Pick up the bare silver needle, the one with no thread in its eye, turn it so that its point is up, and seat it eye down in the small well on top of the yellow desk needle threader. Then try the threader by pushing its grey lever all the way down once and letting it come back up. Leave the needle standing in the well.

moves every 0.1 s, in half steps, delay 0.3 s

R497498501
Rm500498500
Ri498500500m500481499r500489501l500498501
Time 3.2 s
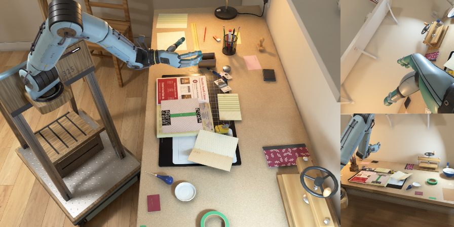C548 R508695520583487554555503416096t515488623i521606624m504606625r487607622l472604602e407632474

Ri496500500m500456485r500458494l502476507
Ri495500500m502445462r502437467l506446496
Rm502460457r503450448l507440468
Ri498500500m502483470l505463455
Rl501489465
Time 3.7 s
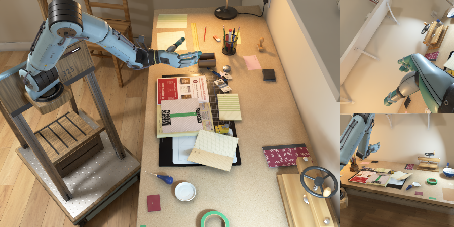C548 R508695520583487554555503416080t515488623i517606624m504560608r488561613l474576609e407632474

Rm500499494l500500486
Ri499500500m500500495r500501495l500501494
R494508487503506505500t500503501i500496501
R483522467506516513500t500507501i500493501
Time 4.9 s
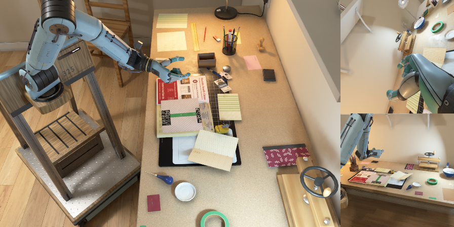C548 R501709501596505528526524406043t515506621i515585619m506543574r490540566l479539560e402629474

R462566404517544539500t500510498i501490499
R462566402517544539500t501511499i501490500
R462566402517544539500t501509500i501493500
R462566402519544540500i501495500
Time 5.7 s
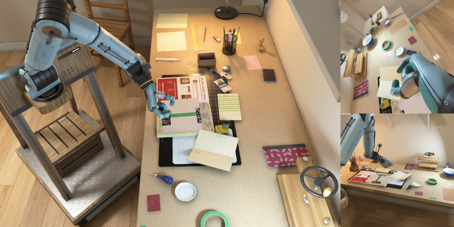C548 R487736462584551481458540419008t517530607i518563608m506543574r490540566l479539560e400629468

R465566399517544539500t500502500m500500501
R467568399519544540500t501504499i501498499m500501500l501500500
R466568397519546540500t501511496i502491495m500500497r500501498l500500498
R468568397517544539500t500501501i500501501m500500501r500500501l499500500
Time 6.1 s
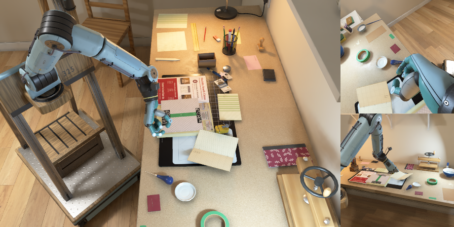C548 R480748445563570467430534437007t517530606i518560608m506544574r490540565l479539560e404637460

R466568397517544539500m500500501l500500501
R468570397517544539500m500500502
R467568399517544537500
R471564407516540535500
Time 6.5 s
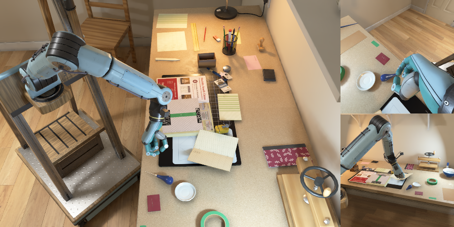C548 R474761427535586463410520462002t518534606i519559607m506544574r490540566l478539559e410650449

R473554420514534530500
R479544434509528524500
R484528457505518516500
R492514479
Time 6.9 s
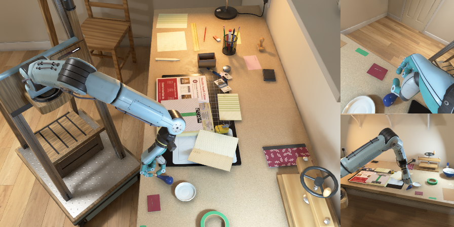C548 R469772412510594466401504484005t517533607i518561608m506544574r490540566l479539560e415664441

hold
hold
R499496502500500500500
hold
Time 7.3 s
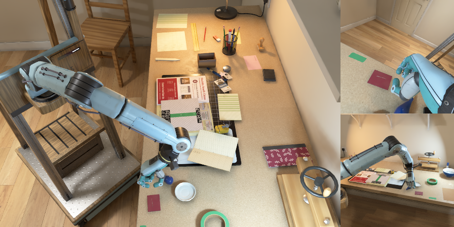C548 R466777405497595469400495494005t517533607i518561608m506544574r490540566l479539560e418676437

R499502497
R498520480500502500500
R496540465
R495552458500504500500
R494550460
R495542471
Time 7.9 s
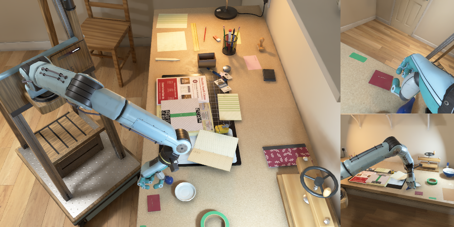C548 R466780402497595469400495495005t517533607i518561608m506544574r490540566l479539560e419679436

R497534482
R498526493499500497500
R498518499
hold
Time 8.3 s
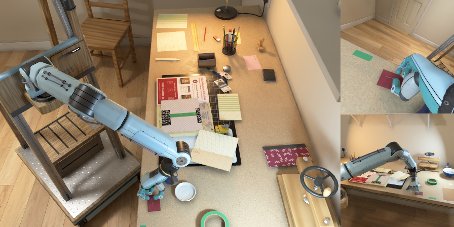C548 R465788396496595469400495496005t517533607i518561608m506544574r490540566l479539560e420686434

hold
hold
Rt500502500i500497500
Rt500505500i500495500
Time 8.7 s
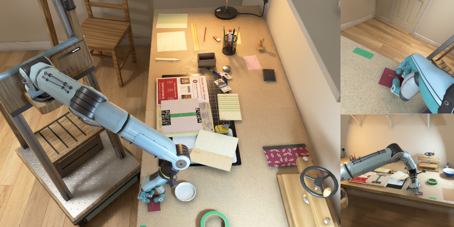C548 R465790396498595469400496496004t518533606i518561608m506544574r490540566l479539560e420688434

Ri500494500
Ri501494499
Ri501494499
Rt499501500
Rt499501500i500498500
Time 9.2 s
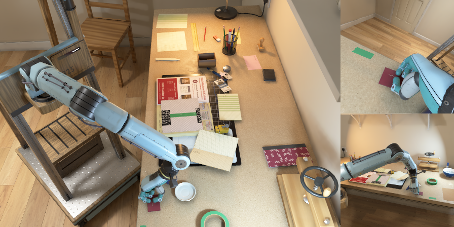C548 R465790396498595469400496496000t518537606i519556608m506543574r490540566l479539560e420688434

Rt500503500
R500500500t500503501
Rt500504501
Rt500500499i500498499
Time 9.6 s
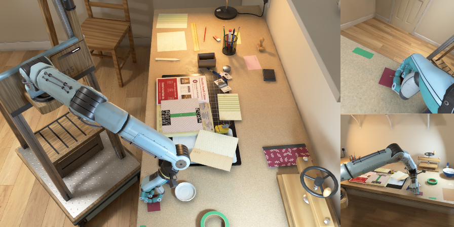C548 R465790396497595469400496496000t518539606i519552608m506543574r490540566l479539560e420688434

Rt500502498i501495497m500500498r500500498l500500498
Rm500500497r500500497
Rm500500497l501500497
R499498502497500501500m500500497r500500497
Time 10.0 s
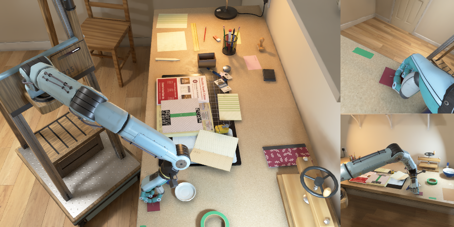C548 R465790396497595469400496496000t518540606i519552608m506544574r490540566l479539560e420688434

R499498502488500498500m500500497r500500497l501500497
R499500502476500496500m500500497r500500497
R499500502465500493500m500500497r500500497l500500498
R499500502460500493500t500502499i500497498m500500497r500501498l500501498
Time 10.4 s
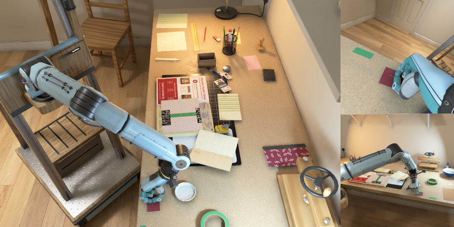C548 R465790396497595468400496496000t518540606i519552608m506544570r490540563l479539557e420688434

R497500501458500493500l500501499
R499500502460500493500i501496498l500501499
R497500501466500493500t501503499m500501499r499501499l500501499
R499498502477500495500
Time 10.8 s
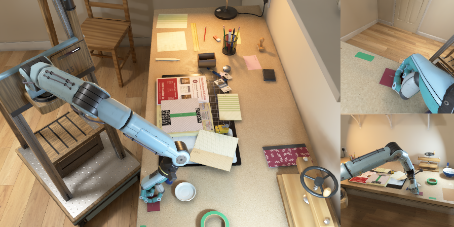C548 R465790395500587451400499497000t517539606i519552608m506544566r491540559l479540554e423685438

R498494499486500498500t500503499r499501499
R500490500m500500499r500501499
R500484500
R500478500
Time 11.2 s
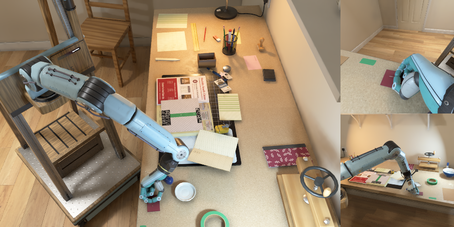C548 R465790395503577436400502497000t518539606i520551608m506545565r490541558l479541553e426685442

R497482501t500502499i500497498m500500501
R497488501m500500502r500500501l500500501
Rr500500502
Rm500499502l500499502
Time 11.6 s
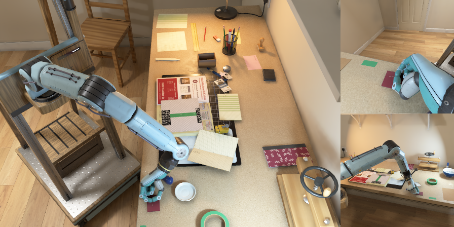C548 R465788395503575434400502497000t518539606i520551608m507545564r490542558l479541552e426684442

hold
Rr500499501
Rm500500501
hold
R497496501
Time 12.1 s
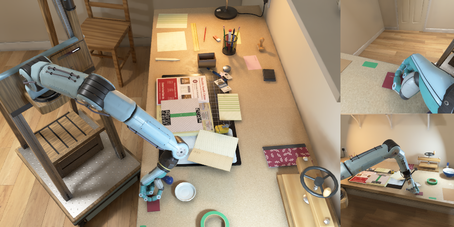C548 R465787395503575434400502497000t517539606i519551608m507543568r490541560l478540555e426683442

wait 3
R499480502500498500500
R499460502502496501500
R499436502503492503500
R501424503506486506500
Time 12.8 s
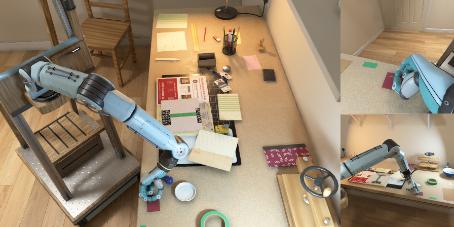C548 R465786395503575434400502497000t517539606i519551608m507543568r490541560l478540555e425682442

R507412511511474510500
R513408517516462516500
R521422526519452519500
R526444531520448521500
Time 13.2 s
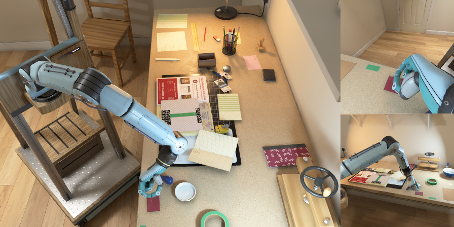C548 R466776395505577436400500491000t517539606i519551608m507543568r490541560l478540555e422672444

R531464535519446521500
R532474538516446522500e484468510
R535480541516446522500
R536484543514446523500
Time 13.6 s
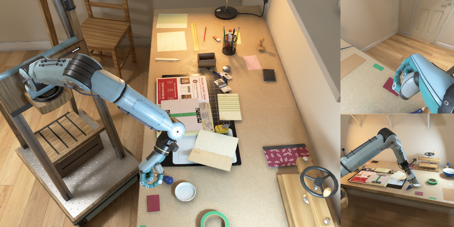C548 R470765400512585448407491464000t517539606i519551608m507543568r490541560l478540555e417661446

R538488546512444523500
R540490546510444522500
R540492546508442521500
R542496547508442521500
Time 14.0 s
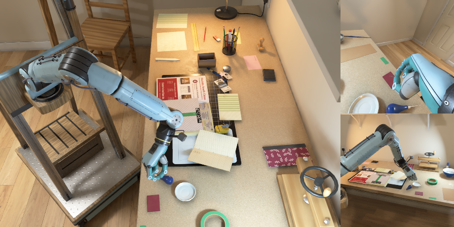C548 R475762406515590459423485438000t517539606i519551608m507543568r490541560l478540555e416658448

R542496547505442523500
R541496549503444522500
R543496550501444521500
R543498550500442521500
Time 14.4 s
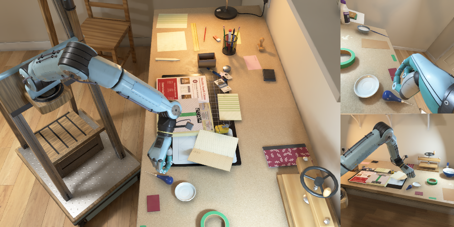C548 R483761415514595471454480413000t517539606i519551608m507543568r490541560l478540555e416655451

R543498550497442522500
R540498551493442521500
R542496551491444520500
R542496553491444520500
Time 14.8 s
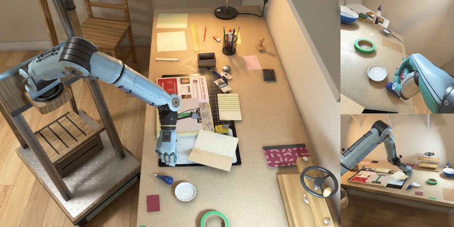C548 R489761423511596475484477404000t517539606i519551608m507543568r490541560l478540555e416653453

R544498554489444520500
R544498554488442519500
R544498554486442518500
R544498554484444518500e508500513
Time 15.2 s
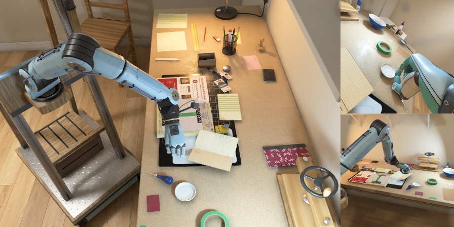C548 R497761431507596474520474406000t517539606i519551608m507543568r490541560l478540555e418652457

R543498556482444517500
R543500556480444517500
R543498556478446516500
R543498556476446515500
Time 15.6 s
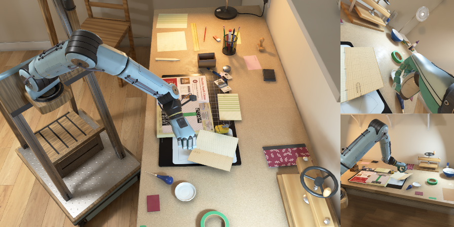C548 R505761441505594468557471423000t517539606i519551608m507543568r490541560l478540555e420652461

R543498556474446515500
R540500557474446515500
R540500557473448512500
R540500557471448512500
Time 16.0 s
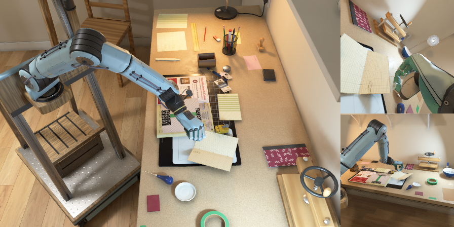C548 R513761450508590457581469450000t517539606i519551608m507543568r490541560l478540555e423652465

R542500558469450511500
R544500558467450510500e520514521
R542500558465450510500t501503499r500501499
R542502558464450507500m500501499l500501499
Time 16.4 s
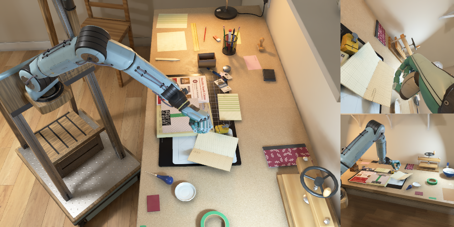C548 R521761459516583446594471482000t517539606i519551608m507543568r490541560l478540555e426653470

R542508560462452507500t501504498i501496497m500501498r500501498
R544516560462452507500l500501498
R542526558463456505500i501496498m500500498r500500498
R539536555465460504500
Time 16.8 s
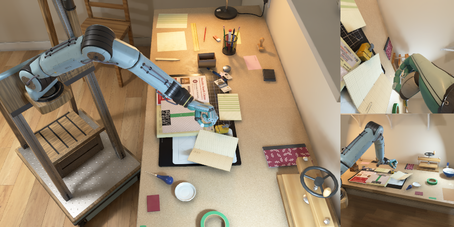C548 R529762469529572437596476516000t518539606i519551608m507544567r490542560l478541554e430656474

R532538544472468503500t500504498e531544516
R525532533479476501500t500503499i500497498
R513520519t500502499m500500501r500500501l501500501
R505508510494494500500m500500502r500500502l501499501
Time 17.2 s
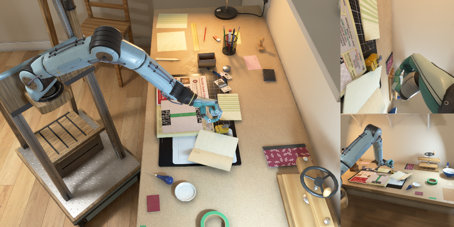C548 R537766479543559432589486544000t518539606i520551608m507544565r490542558l478541552e436663479

Rl501499502
Rm500500502
hold
Rr500499501
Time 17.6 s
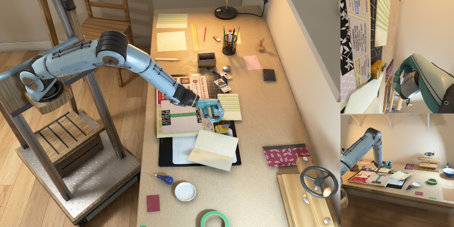C548 R540770482549554431585490552000t518539606i519551608m507544566r490542559l479541553e438666480

R498504499
R500518500
R500528500
R500528500
R500520500500500500500
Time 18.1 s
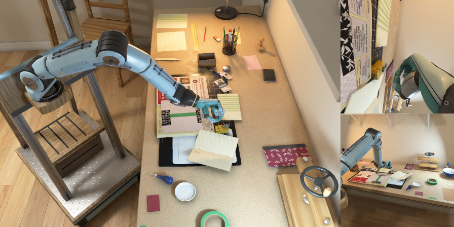C548 R540771482549554431585490552000t518539606i519551608m507544567r490541560l479540554e438667480

R500516500
R499510502
R497504501
hold
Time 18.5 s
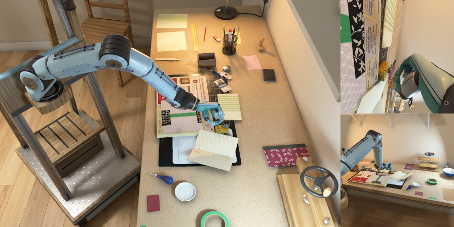C548 R540776482548554431585491552000t518539606i519551608m507544567r490541560l479540554e440670480

hold
R498498499
hold
R498500499
R498504499
R498508499
R499510502
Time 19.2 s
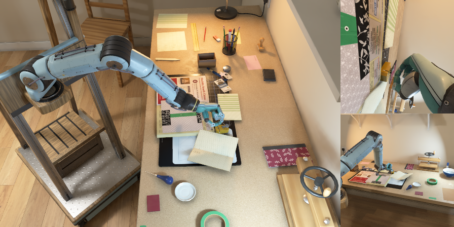C548 R540777482548554431585491552000t518539606i519551608m507544567r490541560l479540554e440671480

R499510502
R497508501
hold
R497500501
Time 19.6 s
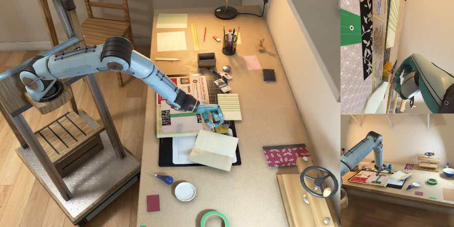C548 R540778482548554431585491552000t518539606i519551608m507544567r490541560l479540554e441673480

hold
hold
hold
R498498499498500499500
hold
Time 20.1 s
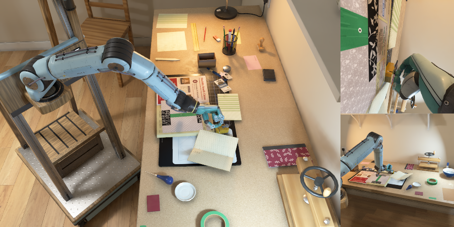C548 R540779482548554431585491552000t518539606i519551608m507544567r490541560l479540554e441673480

R498500499
R497498501498500499500
hold
hold
hold
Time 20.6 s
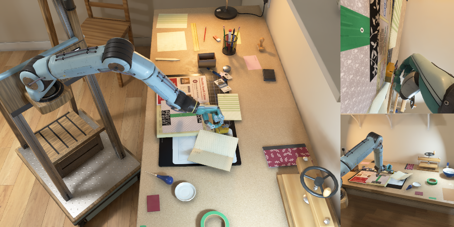C548 R540780482549553431585491552000t518539606i519551608m507544567r490541560l479540554e442674480

R500498500498500499500
R500498500497500497500
hold
hold
hold
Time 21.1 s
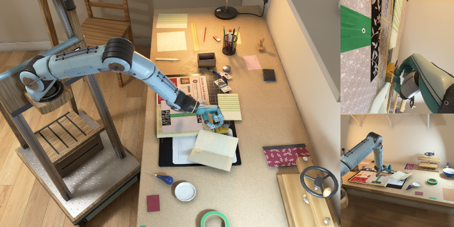C548 R540780482549552430585491553000t518539606i519551608m507544567r490541560l479540554e442674481

R497496501501500504500
R497496501502500507500
hold
hold
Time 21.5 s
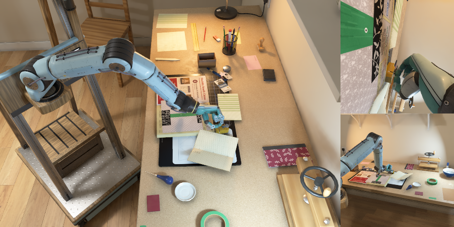C548 R540780482549552430585491553000t518539606i519551608m507544567r490541560l479540554e442674481

R498496499502500501500
hold
hold
hold
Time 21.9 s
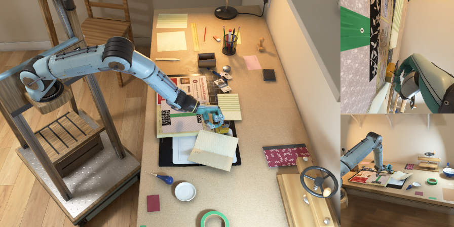C548 R540780482548553430585493552000t518539606i519551608m507544567r490541560l479540554e442673481

hold
R497500501501500498500
hold
hold
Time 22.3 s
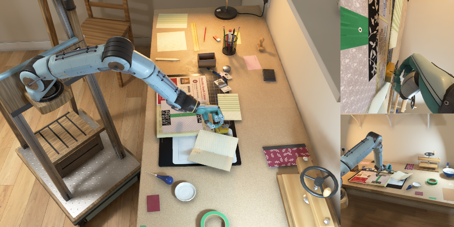C548 R540779482548554431585493552000t518539606i519551608m507544567r490541560l479540554e441673481

hold
R500498500501500498500
R498498499499500497500
hold
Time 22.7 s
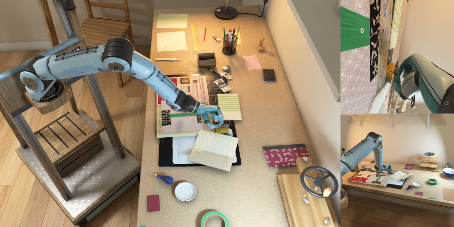C548 R540780482548554431585492552000t517539606i519551608m507544567r490541560l479540554e442673481

R497496501499500497500
hold
hold
hold
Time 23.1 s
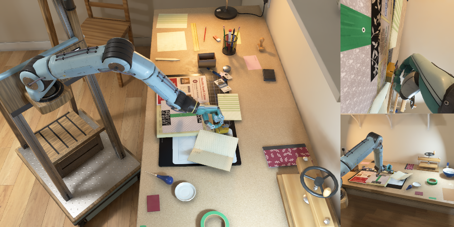C548 R540780482549553430585491552000t517539606i519551608m507544567r490541560l479540554e442674480

R498498499
hold
hold
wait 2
R499498502502500501500
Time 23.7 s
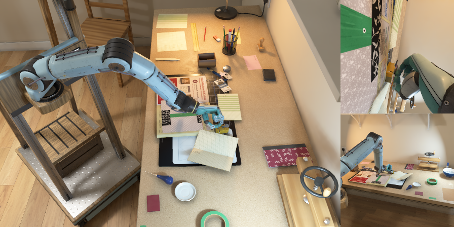C548 R540780482549553430585491552000t517539606i519551608m507544567r490541560l479540554e442674480

R499498502504500501500
hold
hold
hold
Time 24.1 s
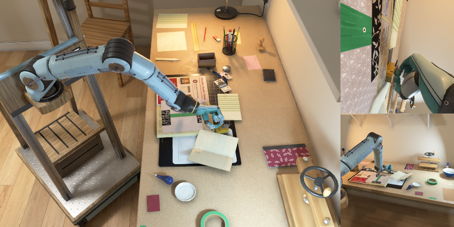C548 R540780482549553431585491552000t517539606i519551608m507544567r490541560l479540554e442674480

hold
hold
R498498499
hold
R498500499
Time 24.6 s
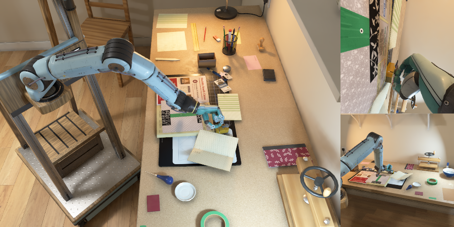C548 R540780482548554431585490552000t517539606i519551608m507544567r490541560l479540554e442674480

hold
R497498501
hold
hold
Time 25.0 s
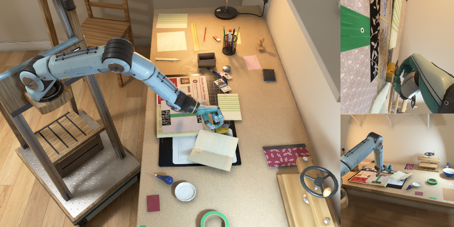C548 R540780482548554431585490552000t517539606i519551608m507544567r490541560l479540554e442674480

hold
R497494501
R498490499e498498493
R500490500497500501500
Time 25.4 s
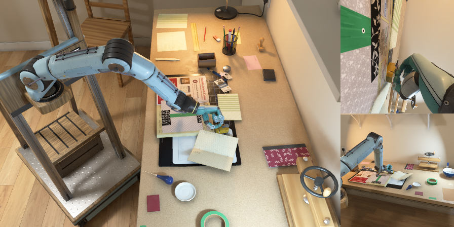C548 R540780482548554431585490552000t517539606i519551608m507544567r490541560l479540554e442674480

hold
R499498502
hold
R497500501
